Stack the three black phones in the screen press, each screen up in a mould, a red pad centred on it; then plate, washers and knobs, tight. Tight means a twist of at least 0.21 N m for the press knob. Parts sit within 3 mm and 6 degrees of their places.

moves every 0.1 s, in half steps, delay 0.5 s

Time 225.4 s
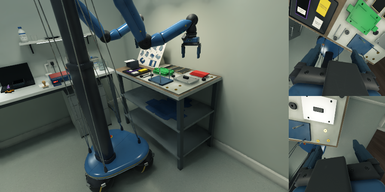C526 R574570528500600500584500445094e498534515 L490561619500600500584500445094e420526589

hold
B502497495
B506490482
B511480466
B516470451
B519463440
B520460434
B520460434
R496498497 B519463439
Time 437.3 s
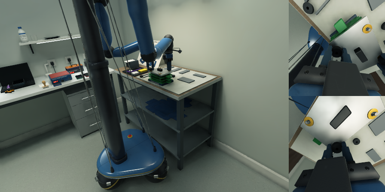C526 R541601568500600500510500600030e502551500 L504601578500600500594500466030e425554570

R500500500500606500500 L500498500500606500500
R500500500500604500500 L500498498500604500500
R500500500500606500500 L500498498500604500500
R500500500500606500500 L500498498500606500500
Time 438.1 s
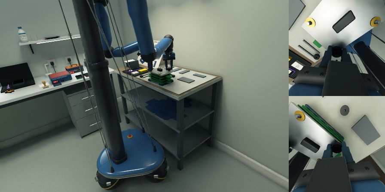C526 R541601568500600500599500488030e501552500 L504601579500600500464500407030e425554570

R500500500500536500500 L498498498500534500500
L498498498500514500500
hold
L500500500
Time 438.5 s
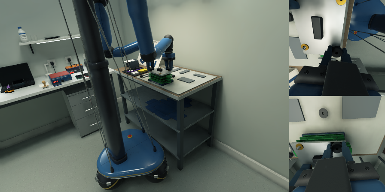C526 R541601568500600500561500421030e501552500 L504601579500600500408500461030e425554570

hold
hold
hold
R500498500500456500500 L500500500500454500500
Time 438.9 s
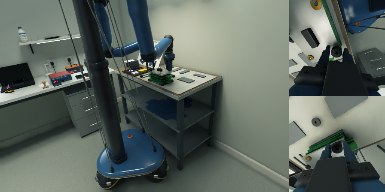C526 R542601568500600500530500405038e501552500 L504601578500600500400500494038e425554570

R500498500500410500500 L500500500500410500500
R500500500500394500500 L500500500500394500500
R500500500500394500500 L500498500500392500500
R500500500500394500500 L500498500500392500500
R500498500500392500500 L500500500500394500500
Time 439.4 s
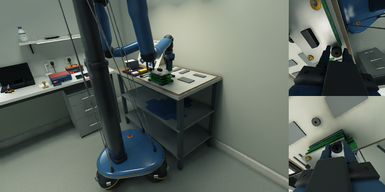C526 R541601568500600500531500405038e501552500 L504601579500600500400500494038e425554570

R500500498500392500500 L498500500500394500500
R500500498500394500500 L498500500500392500500
R498500500500394500500 L500500498500392500500
R498498500500392500500 L500500498500394500500
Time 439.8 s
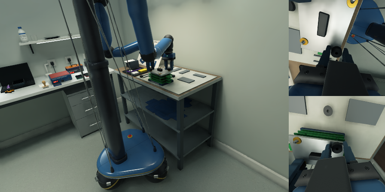C526 R541601568500600500587500450038e501552500 L504601579500600500431500428038e425554570

R500498500500392500500 L500498500500394500500
R500500500500392500500 L500498500500392500500
R500500500500392500500 L500500500500392500500
R500500500500394498500 L500500500498394500500
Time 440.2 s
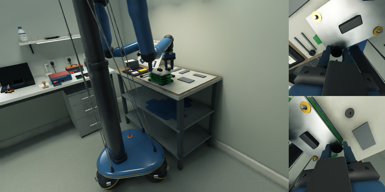C526 R542601568500600500596500528038e501552500 L504601579500600500505500400038e425554570

R500500500500394498500 L500500500498392500500
R500500500500392500482 L500498500500392500482
R500498500500392500500 L500498500500394500500
R500498500500408500500 L500500500500408500500
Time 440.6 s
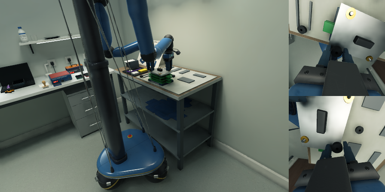C526 R541601568500600500545500589038e501552500 L504601578500600500576500435038e425554570

R500500500500482500500 L498500500500482500500
R500500500500562500500 L498500500500562500500
R500500500500598500500 L498500500500598500500
R500500500500606500500 L498500500500606500500
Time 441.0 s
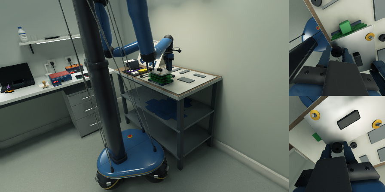C526 R541601568500600500466500594038e501552500 L504601578500600500599500510038e425554570

R500500500500606500500 L498500500500606500500
R500500500500604500500 L498500500500606500500
R500500500500604500500 L498500500500606500500
R500500500500606500500 L498500500500606500500
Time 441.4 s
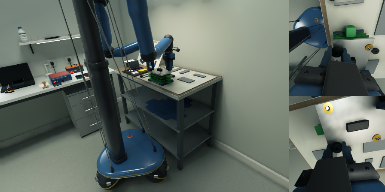C526 R541601568500600500452500588031e501552500 L504601579500600500597500526030e425554570

R500500500500606500500 L500500500500604500500
R500500500500606500500 L500500500500604500500
R500500500500606500500 L500500500500606500500
R500500500500604500500 L500500498500606500500
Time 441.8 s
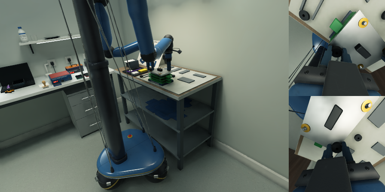C526 R541601568500600500529500596031e501552500 L504601579500600500586500448030e425554570

R500500500500604500500 L500500498500604500500
R500500500500606500500 L498500498500606500500
R500500500500606500500 L498500498500606500500
R500500500500606500500 L498500498500606500500
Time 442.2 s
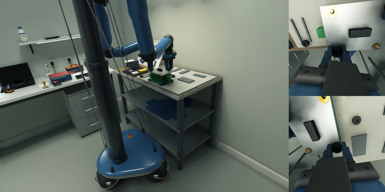C526 R541601568500600500589500546031e501551500 L504601579500600500523500403030e425554570

R500500500500604500500 L498500498500604500500
R500500500500598500510 L498500498500598500510
R500500500500570500507 L498500498500570500508
R500500500500536500500 L498500498500536500500
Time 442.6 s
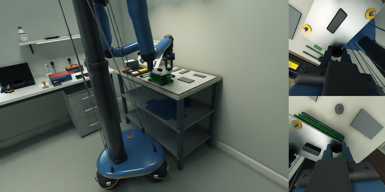C526 R541601568500600500595500469031e501551500 L504601579500600500446500416030e425554570

R500500500500514500500 L498500498500514500500
L500498500
hold
hold
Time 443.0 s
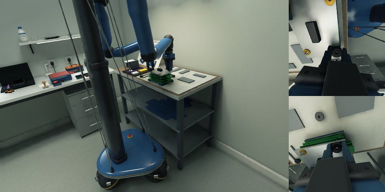C526 R541601568500600500546500411031e501552500 L504601579500600500403501477030e425554570

hold
hold
R498500498500454500500 L500500500500454500500
R498500498500408500500 L500500500500410500500
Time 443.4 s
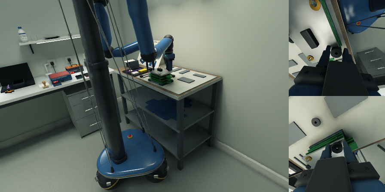C526 R541601568500600500530500405038e502551500 L504601578501600500400501494038e425554570

R500500500500394500500 L500500500500394500500
R500498500500394500500 L500500500500392500500
R500498500500394500500 L500500500500392500500
R500500500500392500500 L500498500500394500500
R500500500500392500500 L500498500500394500500
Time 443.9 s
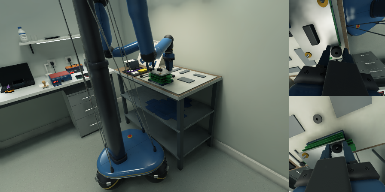C526 R541601568500600500552500414038e501552500 L504601579500600500404501471038e425554570

R500500500500392500500 L500500498500392500500
R500500500500392500500 L500500498498392500500
R500500500500394500500 L500500500498394500500
R500498500500394500500 L500500500500394500500
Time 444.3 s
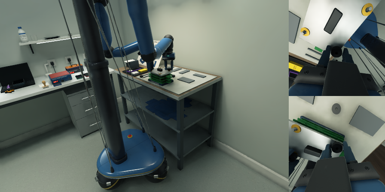C526 R541601568500600500598500478038e501552500 L504601579500600501455501411038e425554570

R500498500500392500500 L498500500500392500500
R500500500500392500500 L498498500500392500500
R500500500500394500500 L500498500500392500500
R500500500502394500500 L500500500500394500500
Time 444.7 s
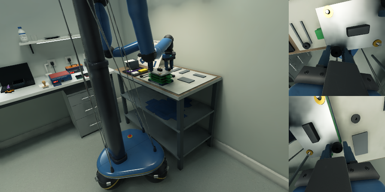C526 R541601568500600500583500556038e501551500 L504601578500600500534500406038e425554570

R500498500502392500482 L500500500500394500482
R500500500500394500500 L500500500500394500500
R500500500500408500500 L500500500500408500500
R498500500500482500500 L500500500500482500500
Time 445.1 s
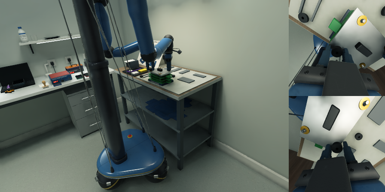C526 R541601568500600500516500599038e502551500 L504601578500600500592500461038e425554570

R498500498500562500500 L498500500500562500500
R498500498500598500500 L498500500500598500500
R498500500500606500500 L498500500500604500500
R498500500500606500500 L498500500500604500500
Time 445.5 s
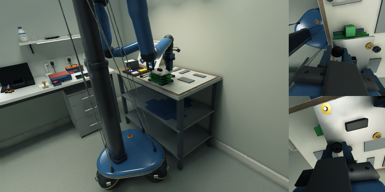C526 R542601568500600500448500585033e502551500 L504601578500600500596500530034e425554570

R498500500500604500500 L498500500500606500500
R498500500500606500500 L500500500500606500500
R500500500500606500500 L500500500500606500500
R500500500500604500500 L500500500500606500500
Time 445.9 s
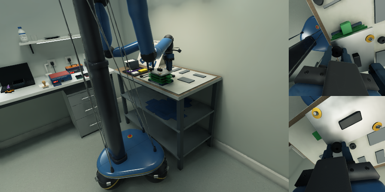C526 R542601568500600500480500598030e501552500 L504601578500600500600500496030e425554570

R500500500500604500500 L500500500500604500500
R500500500500606500500 L500500500500604500500
R500500500500606500500 L500500500500606500500
R500500500500606500500 L500500498500606500500
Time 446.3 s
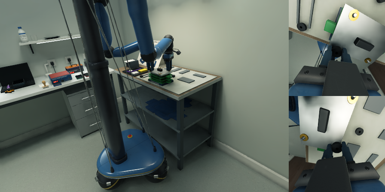C526 R542601568500600500556500583030e501552500 L504601579500600500567500425030e425554570

R500500500500606500500 L500500498500606500500
R500500500500606500500 L500500498500606500500
R500500500500604500500 L500500498500606500500
R500500500500604500500 L500500498500606500500
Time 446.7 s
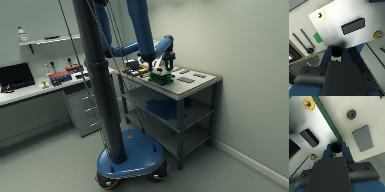C526 R541601568500600500598500518030e501552500 L504601579500600500493500400030e425554570

R500500500500600500510 L500500498500600500510
R500500500500570500508 L498500498500568500507
R500500500500536500500 L498500498500534500500
R500500500500514500500 L498500498500514500500
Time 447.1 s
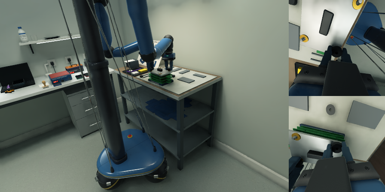C526 R541601568500600500582500442030e501552500 L504601579500600500424500435030e425554570

hold
hold
hold
hold
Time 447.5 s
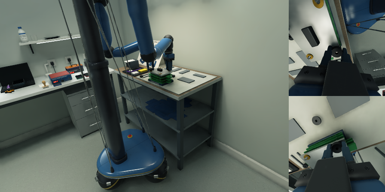C526 R541601568500600500534500406030e501552500 L504601579500600500400500490032e425554570

R500498500500458500500 L500500500500454500500
R500498500500416500500 L500498500500410500500
R500500500500400500500 L500498500500394500500
R500500500500400500500 L500500500500392500500
R500500500500400500500 L500500500500392500500
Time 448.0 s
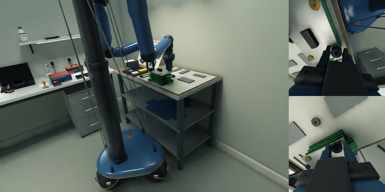C526 R541601568500600500530500405038e501552500 L504601578500600500400500494037e425554570

R500500500500400500500 L500500500500394500500
R500500498500400500500 L500500500500394500500
R500500498500400500500 L500500500500392500500
R500498500500400500500 L500498500500392500500
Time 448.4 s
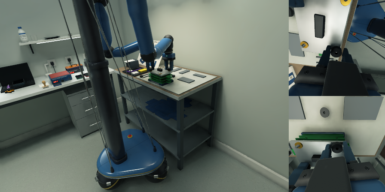C526 R541601568500600500579500438038e501552500 L504601578500600500424500435037e425554570

R500498500500400500500 L500498500500394500500
R500500500500400500500 L500500500500394500500
R500500500500402500500 L500500500500392500500
R500500500500402500500 L500500500500392500500
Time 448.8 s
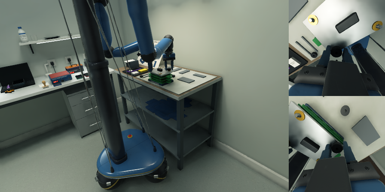C526 R541601568500600500600500509038e501552500 L504602578500600500494500400037e425554570

R500500500500400498500 L500500500500394500500
R500500500500400498500 L500500500500394500500
R498500500500400500482 L500498500500392500483
R498500500500400500500 L500498498500392500500
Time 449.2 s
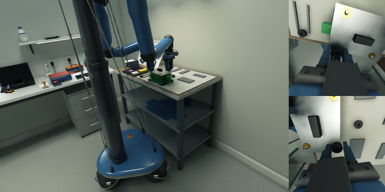C526 R541601568500600500566500575038e501552500 L504601578500600500568500427037e425554570

R500498500500414500500 L500500498500408500500
R500498500500482500500 L498500500500482500500
R500500500500558500500 L498500500500562500500
R500500500500592500500 L498500500500598500500
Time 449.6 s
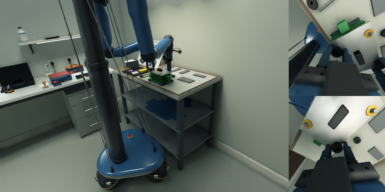C526 R542601568500600500496500600038e501552500 L504601579499600500600501500037e426554570

R500500500500598500500 L498500500500606500500
R500500500500598500500 L498500500500606500500
R500500500500598500500 L500500500500606500500
R500500500500598500500 L500500500500606500500
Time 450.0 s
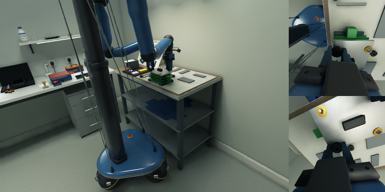C526 R541601568500600500464500593030e501552500 L504601578500600500594501534030e426554570

R500500500500598500500 L500500500500604500500
R500500500500598500500 L500500500500606500500
R500500500500598500500 L500500500500606500500
R500500500500600500500 L500500500500606500500
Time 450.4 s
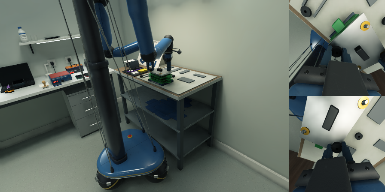C526 R541601568500600500527500596030e501552500 L504601578499600500594501466030e425554570

R500500500500600500500 L500500500500606500500
R500500500500598500500 L500500498500606500500
R500500500500598500500 L500500498500606500500
R500500500500598500500 L500500498500606500500
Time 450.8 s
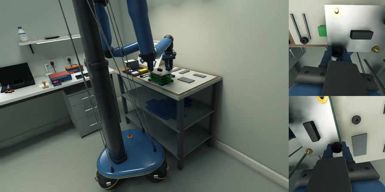C526 R541601568500600500589500545030e501552500 L504601579500600500533501405030e425554570

R500500500500598500500 L500500498500606500500
R500500500500598500500 L500500498500606500500
R500500500500594500513 L500500498500600500510
R500500500500566500500 L498500498500570500507
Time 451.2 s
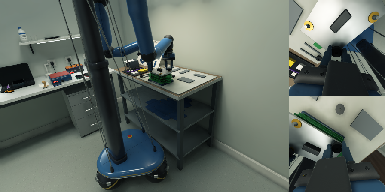C526 R541601568500600500596500472030e501552500 L504601579500600501455501411030e425554570

R500500500500534500500 L498500498500536500500
R500500500500514500500 L498500498500514500500
hold
hold
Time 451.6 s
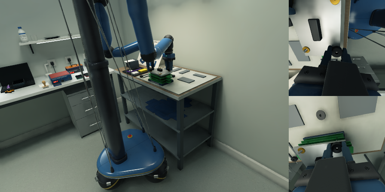C526 R541601568500600500560500420030e501551500 L504601579501600500408501460030e425554570

hold
hold
hold
R501474504500490500500 L500478502
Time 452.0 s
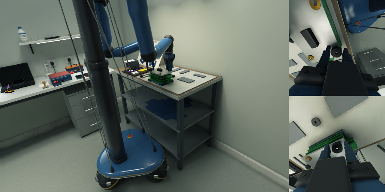C526 R541601568500600500530500405043e502551500 L504602578501600500400501494037e425554570

R506450511500480500503 L497458506500496500500
R513448522500462500500 L493458509500492500500
R517460531500444500500 L490470513500490502508
R520478538500432500500 L484482522500484502500
R522496542500424500500 L477492533500476500500
R523514544500420500500 L472502536500472500500
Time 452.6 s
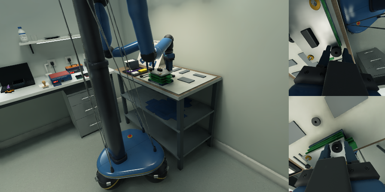C526 R542599569500600500533500406043e502551500 L504600579501600500400501493037e425554570

R523526544500420500500 L472508536500470500500
R522546540500426500500 L472522536500470500500
R519568535500434498500 L472538538502470500500
R516584529502446498500 L464556547502462500500
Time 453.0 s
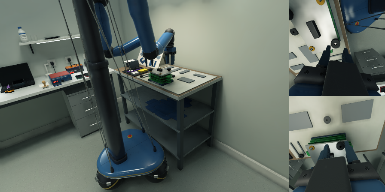C526 R545590575500600500567500425046e506549508 L501593582500600500401500485037e425554569

R513590522502456500500 L457566556500456500500
R510574516502468500500 L455568558500454500500
R506550511502480498500 L459564554502458500500
R503526505500490498500 L469550542502468500500
